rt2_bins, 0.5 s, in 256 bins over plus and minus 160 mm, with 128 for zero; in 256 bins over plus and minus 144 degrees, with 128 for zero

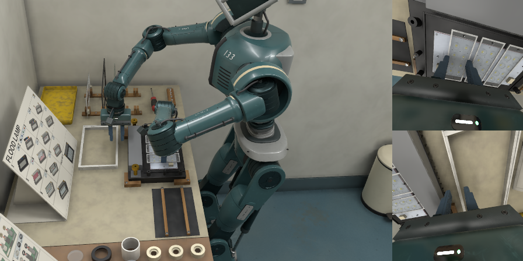R 488 -98 61, 1 0 -100, 100 -1 1, 30. L 314 6 49, 0 0 -100, 0 -100 0, 40. Base. Camera 428 1299 1124, -14 -79 -59, -99 13 7

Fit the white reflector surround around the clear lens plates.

0 129 129 124 128 128 128 185 127 128 131 128 128 128 163 128 128 128
